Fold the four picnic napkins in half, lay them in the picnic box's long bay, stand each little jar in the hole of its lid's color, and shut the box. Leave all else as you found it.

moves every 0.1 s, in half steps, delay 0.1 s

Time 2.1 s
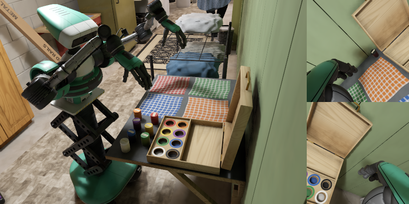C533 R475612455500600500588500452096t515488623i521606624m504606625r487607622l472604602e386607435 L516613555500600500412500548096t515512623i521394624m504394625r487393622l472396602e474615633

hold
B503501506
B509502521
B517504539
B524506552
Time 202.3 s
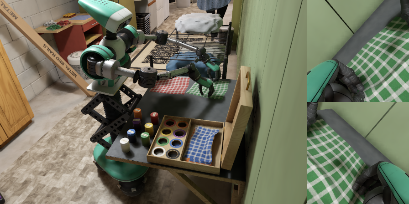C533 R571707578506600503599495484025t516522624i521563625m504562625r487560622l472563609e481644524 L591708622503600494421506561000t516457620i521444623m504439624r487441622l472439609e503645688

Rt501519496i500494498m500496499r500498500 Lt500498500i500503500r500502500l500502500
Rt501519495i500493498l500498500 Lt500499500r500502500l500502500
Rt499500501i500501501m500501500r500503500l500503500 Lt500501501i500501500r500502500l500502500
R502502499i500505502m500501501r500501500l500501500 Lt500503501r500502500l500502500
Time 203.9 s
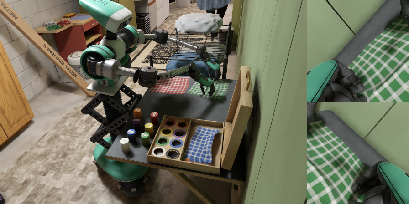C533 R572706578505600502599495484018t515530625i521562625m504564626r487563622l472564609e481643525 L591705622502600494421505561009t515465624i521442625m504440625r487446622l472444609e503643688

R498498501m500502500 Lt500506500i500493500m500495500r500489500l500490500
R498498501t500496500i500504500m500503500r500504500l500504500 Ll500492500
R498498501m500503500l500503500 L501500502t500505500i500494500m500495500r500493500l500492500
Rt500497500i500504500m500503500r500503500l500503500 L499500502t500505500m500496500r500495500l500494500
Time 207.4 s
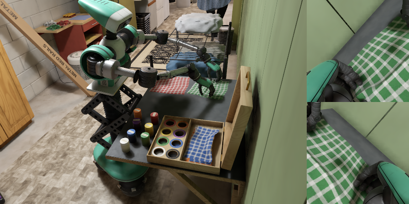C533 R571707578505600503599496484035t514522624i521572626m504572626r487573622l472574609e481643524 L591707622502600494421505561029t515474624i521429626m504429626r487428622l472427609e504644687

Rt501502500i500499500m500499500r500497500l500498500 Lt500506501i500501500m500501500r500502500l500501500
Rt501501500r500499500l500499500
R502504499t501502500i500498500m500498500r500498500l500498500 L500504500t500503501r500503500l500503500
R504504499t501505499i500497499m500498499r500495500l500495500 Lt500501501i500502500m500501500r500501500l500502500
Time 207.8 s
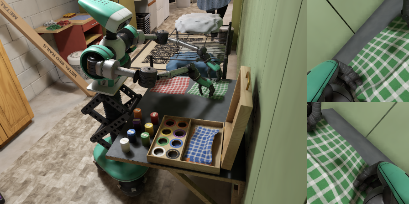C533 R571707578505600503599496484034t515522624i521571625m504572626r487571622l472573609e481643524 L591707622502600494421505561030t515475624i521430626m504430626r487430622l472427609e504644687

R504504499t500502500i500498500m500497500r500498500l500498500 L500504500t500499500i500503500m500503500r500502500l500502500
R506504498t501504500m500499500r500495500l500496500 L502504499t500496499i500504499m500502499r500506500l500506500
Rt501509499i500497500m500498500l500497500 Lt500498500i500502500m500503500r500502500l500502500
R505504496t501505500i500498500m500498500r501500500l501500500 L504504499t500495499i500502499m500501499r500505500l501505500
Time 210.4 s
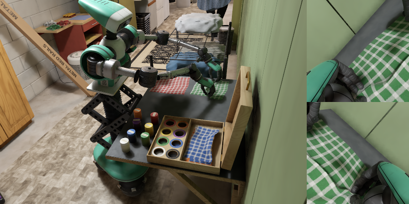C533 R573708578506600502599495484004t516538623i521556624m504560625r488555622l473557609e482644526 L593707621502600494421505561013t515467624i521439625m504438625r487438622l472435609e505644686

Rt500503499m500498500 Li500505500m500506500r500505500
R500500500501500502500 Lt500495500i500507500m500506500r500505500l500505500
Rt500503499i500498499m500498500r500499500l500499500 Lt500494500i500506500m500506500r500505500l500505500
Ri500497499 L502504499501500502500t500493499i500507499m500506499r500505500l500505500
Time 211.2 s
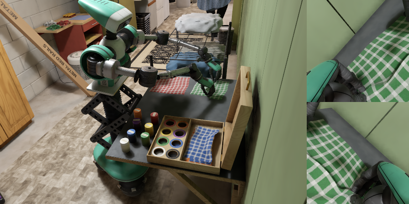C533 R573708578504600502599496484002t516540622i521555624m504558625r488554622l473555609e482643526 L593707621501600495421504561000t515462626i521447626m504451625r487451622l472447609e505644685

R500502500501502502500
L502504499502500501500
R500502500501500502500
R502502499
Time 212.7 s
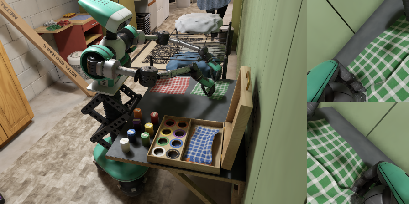C533 R573708578502600503599499484001t516540623i521555625m504557624r488553622l473555609e482643527 L593707621501600496421503561000t515460625i521448626m503451625r487453622l472452609e505644685

R500492500i500496499m500499500 L500494500
R500492500 L500492500
R500494500 L500492500
R500494500t501505499 L500492500
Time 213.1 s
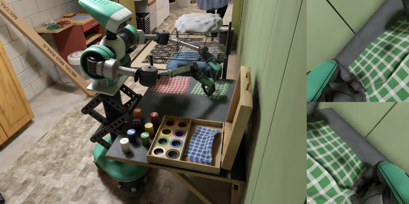C533 R573706577502600503599499483000t515541623i521555625m504557624r488552622l473554609e482643527 L593706621501600496421503561000t515460625i521448626m503451625r487453622l472452609e505644685

R498494501m500498500l500499500 L500494500
Rr500499500 L500494500
R500496500i500495498
Rt500506498m500498499l500499500
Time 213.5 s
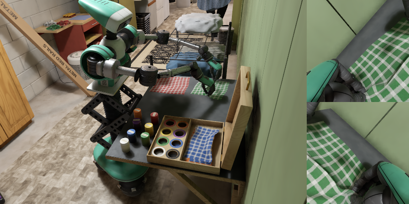C533 R573705578502600503599499483000t516541623i521556625m504556625r488552622l473554609e482642527 L593705621501600496421503561000t515460625i521448626m503451625r487453622l472452609e505643685

Rr500499500
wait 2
L498496499
L498494499l500499500
L498494501t501490497i500506498m501500499r500498500l500497500
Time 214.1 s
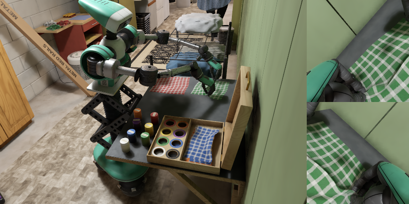C533 R573705578502600503599499483000t516541623i521556625m504556625r488551622l473553609e482642527 L593704621501600496421503561000t515460625i521448626m503451625r487453622l472452609e505643685

L498496499t500495498i500502499m501499500r500496500l500496500
L498496499t500504499i500494499m500492500r500493500l500491500
Lt500504499i500491500m500492500r500493500
Lt500504499i500490500m500493500r500493500l500494500
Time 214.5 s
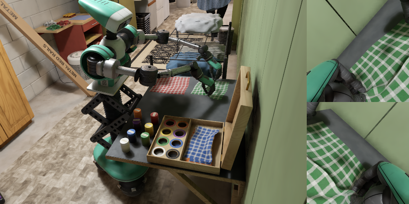C533 R573705578502600503599499483000t516541623i521556625m504556625r488551622l473553609e482642527 L593704621501600496421503561000t515462625i521446626m504446625r487448622l472445609e505643686

Li500496499r500495500l500496500
Lt500501500i500501499
Lt500502500i500501499m500498500r500496500l500496500
hold
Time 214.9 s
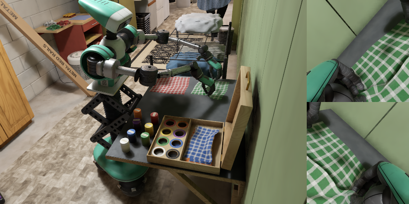C533 R573705578502600503599499483000t516541623i521556625m504556625r488551622l473553609e482642527 L593704621501600496421503561009t515465624i521441625m504441625r487442622l472440609e505643686

Lt500504500i500497500m500497500r500496500l500496500
Lm500497500
L498500501t500503500i500497500m500497500r500497500l500497500
Lt500503500i500496500m500496500r500497500l500497500
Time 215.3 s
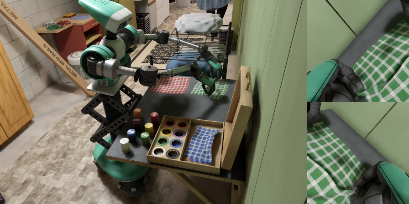C533 R573705578502600503599499483000t516541623i521556625m504556625r488551622l473553609e482642527 L593704621501600496421503561016t515469624i521438625m504438625r487437622l472435609e505643686

hold
hold
Lt500503500i500497500m500497500r500497500l500497500
hold
L498498499t500504500i500497500m500497500r500497500l500497500
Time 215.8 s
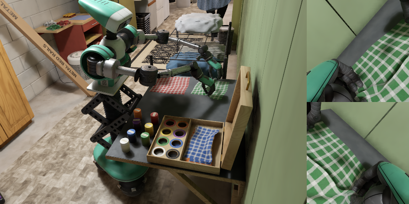C533 R573705578502600503599499483000t516541623i521556625m504556625r488551622l473553609e482642527 L593704621501600496421503561022t515471624i521434625m504434625r487434622l472432609e505643686

Lm500498500r500497500l500497500
Lr500498500l500498500
hold
hold
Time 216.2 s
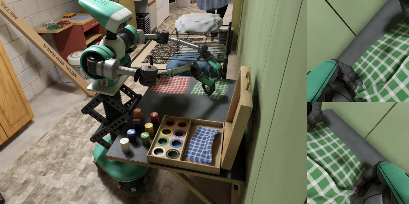C533 R573705578502600503599499483000t516541623i521556625m504556625r488551622l473553609e482642527 L593704621501600496421503561029t515475624i521431625m504431625r487430622l472428609e505643686

L499502498
L496504495
L496508493500502500500
L496508493
L496508495498502501500
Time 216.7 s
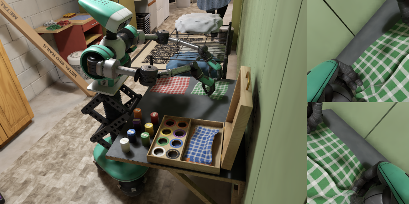C533 R573705578502600503599499483000t516541623i521556625m504556625r488551622l473553609e482642527 L592705620501600496421503562029t515475624i521431625m504431625r487430622l472428609e505643686

L497508497
L500508500
L500508500
L500506500
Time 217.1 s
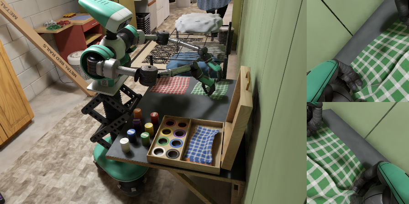C533 R573705578502600503599499483000t516541623i521556625m504556625r488551622l473553609e482642527 L592707619500600495422503562029t515475624i521431625m504431625r487430622l472428609e505644685

L500506500
hold
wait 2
L498498501499500498500
L498494501499500496500t500502500i500498500m500499500r500499500l500499500
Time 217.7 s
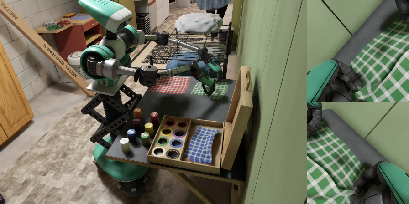C533 R573705578502600503599499483000t516541623i521556625m504556625r488551622l473553609e482642527 L592707619500600495422503562029t515475624i521431625m504431625r487430622l472428609e505644685

L499492502496500495500
L497492503t500504500i500497500m500496500r500497500l500497500
L493494504i500497500r500497500l500497500
L493498504t500503500i500497500m500497500r500497500l500496500
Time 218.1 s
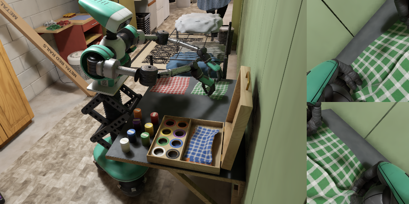C533 R573705578502600503599499483000t516541623i521556625m504556625r488551622l473553609e482642527 L592706620503600493422507562033t515477624i521429625m504429625r487429622l472427609e504644687

L495502504m500498500r500498500
L496504501
L498506501
L498506501
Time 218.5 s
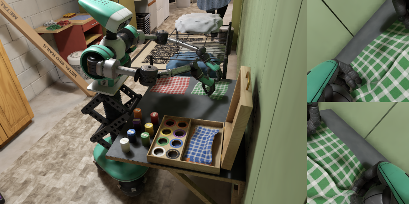C533 R573705578502600503599499483000t516541623i521556625m504556625r488551622l473553609e482642527 L591707620503600493422507562039t515480624i521426625m504426625r487426622l472423609e503644688

hold
hold
Lt501499500r500504500l500504500
L499502502t501494500i500502500m500502500r500505500l500505500
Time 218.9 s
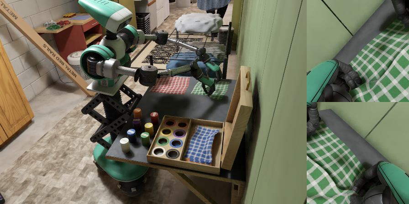C533 R573705578502600503599499483000t516541623i521556625m504556625r488551622l473553609e482642527 L590707620503600493422506562039t514480624i521426625m504426625r487426622l472423609e503644688

L497502503t501491499i500504500
Lt501494500i500503500l500503500e499494504
L498502501t501492499i500504500m500503500r500502500l500503500
Lt501496500i500502500r500503500l500503500
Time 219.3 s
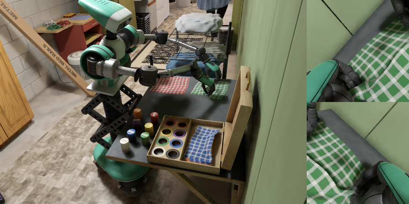C533 R573705578502600503599499484000t516541623i521556625m504556625r488551622l473553609e482642527 L590707621503600494422506562031t515474624i521429625m504428625r487430622l472429609e503644688

L499502502t501493499i500503500m500503500r500503500l500503500
Lt500496500m500503500r500503500l500503500
L498502501t500493498i500504499m500503499r500503500l500503500
L498502501t500493498i500504499m500503499r500503500l500503500
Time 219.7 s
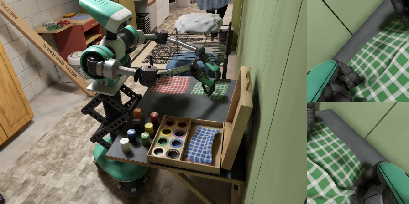C533 R573705578502600503599499483000t516541623i521556625m504556625r488551622l473553609e482642526 L589707621503600494422506562023t515471624i521433625m504432625r487434622l472432609e503644689

Lt500496499
Lt500500501i500500501m500501500
Lt500503501r500501500l500501500
Lm500500501r500501500
Lt500503501m500501501r500502500l500502500
Lt500501501i500501500
Lt500497499i500503499m500502499
Lt501496499i500504499m500503499r500502500l500501500
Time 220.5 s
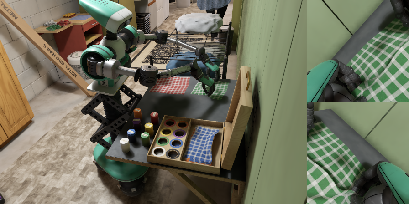C533 R573705577502600503599499483000t516541623i521556625m504556625r488551622l473553609e482642526 L589708621503600493422507562017t515467623i521435625m504434625r487438622l472437609e503644689

L500500500501500502500l500501500
hold
L499498498502500501500t500498500l500501500
L500498500502500501500i500501500
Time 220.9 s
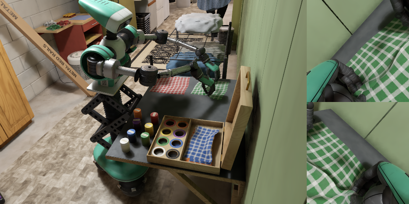C533 R573705578502600503599499483000t516541623i521556625m504556625r488551622l473553609e482642527 L589708621502600494422506562010t516463622i521439624m504437624r487440622l472438609e503644689

Lt500499500m500501500
L500500500501500502500t500499500i500501500r500501500l500501500
Lt500498500i500501500m500501500
L500498500m500501500l500501500
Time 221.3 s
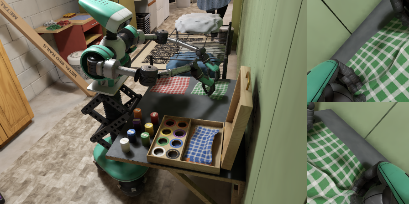C533 R573705578502600503599499483000t516541623i521556625m504556625r488551622l473553609e482642526 L589708621501600495422504562008t516462622i521439624m504438624r487440622l472438609e503644688

Li500501500r500501500l500501500
Lt500499500i500502500m500502500r500502500l500502500
Lt500499500
hold
Lt500498500i500502500m500501500r500501500l500501500
Lt500498499m500501500r500501500
Lt500497499i500502499m500502500l500501500
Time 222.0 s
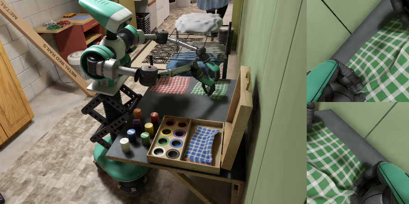C533 R573705578502600503599499483000t516541623i521556625m504556625r488551622l473553609e482642526 L589708621501600495422504562003t516460622i521442624m504440624r487443622l472441609e503643688

Lt500497499i500502499r500502500l500502500
hold
hold
L500498500m500501500
L500496500
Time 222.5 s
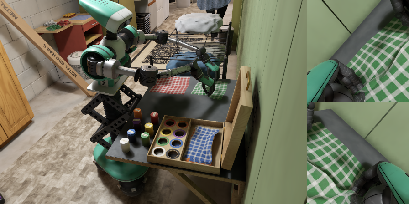C533 R573705578502600503599499483000t516541623i521556625m504556625r488551622l473553609e482642526 L589708621501600495422504562001t516458622i521443624m504442624r487445622l472443609e503643688

L500494500
R500498500 L498492501i500502500
R498496501 L498492501
L500492500
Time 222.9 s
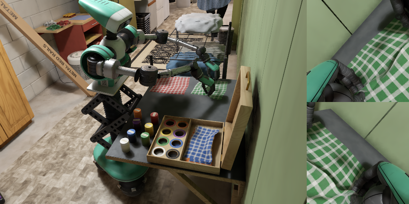C533 R573705578502600503599499483000t516541623i521556625m504556625r488551622l473553609e482642527 L589707621501600495422504562001t516458622i521443624m504442625r487445622l472443609e503643688

R500496500 L500492500t500497499i499503499m500502499
L500492500r500501500
R500492500 L500490500
R500488500 L500486500500498500500m500501500
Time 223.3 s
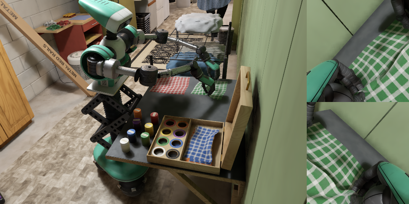C533 R573705578502600503599499483000t516541623i521556625m504556625r488551622l473553609e482642526 L589705621501600495422504562000t516458622i521443624m504443624r487446622l472443609e503643689

R499484498 L500482500500496500500
R498482499 L500480500
R498480501 L501478502500496500500l500501500
R500480500 L501478502
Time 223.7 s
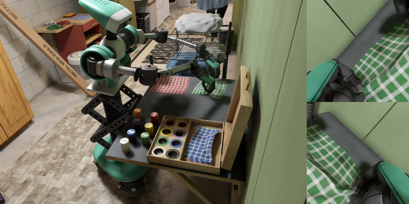C533 R573701577502600503599499483000t516541623i521556625m504556625r488551622l473553609e482641526 L589701621501600495421504561000t516458622i520443624m504442625r487446622l472443609e503642689

R500482500 L501480502500496500500
R500482500 L502482499
R500484500 L502484499500498500500
R500488500 L500488500
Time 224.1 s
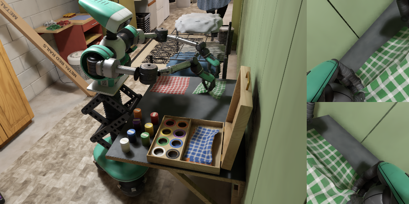C533 R573697578502600503599499483000t516541623i521556625m504556625r488551622l473553609e482639525 L590697622501600495419504559000t516458622i520443624m504442625r487446622l472444609e503640690

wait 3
L500498500
hold
R499496498 L500496500500498500500
R498492499 L498494501
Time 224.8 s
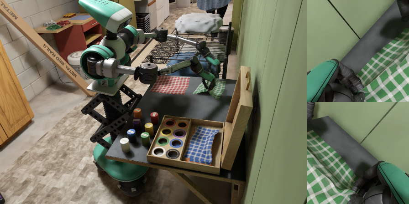C533 R573697578502600503599499483000t516541623i521556625m504556625r488551622l473553609e482638525 L590696622501600495419504558000t516458622i520443624m504442625r487446622l472444609e503640690

R498486501499498498500 L498488501500498500500
R498480501 L496478501499496498500
R498472499499496496500e497496488 L496470501499494498500
R498466499499496496500 L494466502499494498500
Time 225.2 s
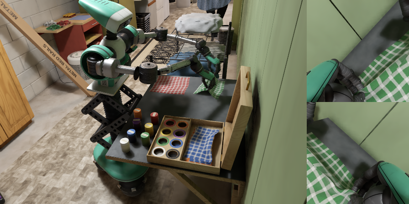C533 R573694578502600503599498484000t516541623i521556625m504556625r488551622l473553609e482637524 L590694622502600495418504557000t516458622i520443624m504442625r487446622l472444609e503639691

R498464501499496496500 L496464499497494497500
R498462499499496496500 L496464499497494497500
R498462501500494494500 L494464502499494498500
R498464499500494494500 L494462500499494498500e495480510
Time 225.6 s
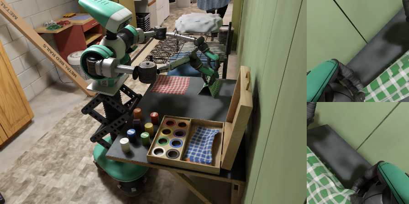C533 R573687577505600502599495487000t516541623i521556625m504556625r488551622l473553609e482635522 L589687622504600494415507553000t516458622i520443624m504442625r487446622l472444609e501637693

R495464497 L491462498497494497500
R490464495499498496500 L489462497497494497500
R487464491498498494500 L483464492497496497500
R484464488500500494500 L480464489496498495500
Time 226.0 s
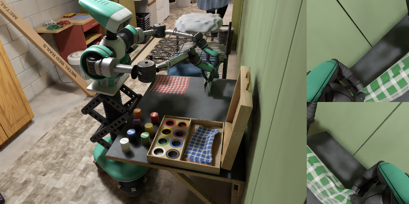C533 R572679577509600502599491490000t516541623i521556625m504556625r488551622l473553609e481632518 L587679622506600493413509549000t516458622i520443624m504442625r487446622l472444609e500633695

R481464485500500494500 L478464488498498494500
R478464483500500494500 L475464484496500495500
R478464481498502492500 L472466483496500495500
R475468478498502494500 L472470481496498495500
